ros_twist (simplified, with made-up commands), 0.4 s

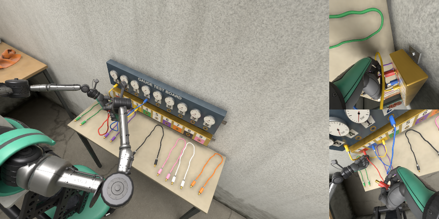R 393 -162 268, -24 85 -46, 51 -30 -81, 3, tips 18 35 106, 18 60 107, 6 45 62, -10 43 56, -22 42 50. L 573 -54 89, 36 -93 -4, 2 -3 100, 0, tips 15 -42 103, 19 -58 106, 7 -45 63, -10 -43 56, -22 -42 51. Base. Camera 48 -645 967, 58 26 -77, 50 -86 8

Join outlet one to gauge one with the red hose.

right_twist: {linear: {x: -0.003, y: 0.001, z: 0.000}, angular: {x: 0.00, y: 0.00, z: 0.00}}
right_gripper: {position: 0.000}
right_thumb: {thumb_x: 0.000, thumb_y: 0.000, thumb_z: 0.000}
right_index: {index_x: 0.000, index_y: 0.000, index_z: 0.000}
right_middle: {middle_x: 0.000, middle_y: 0.000, middle_z: 0.000}
right_ring: {ring_x: 0.000, ring_y: 0.000, ring_z: 0.000}
right_little: {little_x: 0.000, little_y: 0.000, little_z: 0.000}
left_twist: {linear: {x: 0.000, y: -0.011, z: -0.008}, angular: {x: 0.00, y: 0.00, z: 0.00}}
left_gripper: {position: 0.000}
left_thumb: {thumb_x: 0.000, thumb_y: 0.000, thumb_z: 0.000}
left_index: {index_x: 0.000, index_y: 0.000, index_z: 0.000}
left_middle: {middle_x: 0.000, middle_y: 0.000, middle_z: 0.000}
left_ring: {ring_x: 0.000, ring_y: 0.000, ring_z: 0.000}
left_little: {little_x: 0.000, little_y: 0.000, little_z: 0.000}
cmd_vel: {linear: {x: 0.000, y: 0.000}, angular: {z: 0.000}}
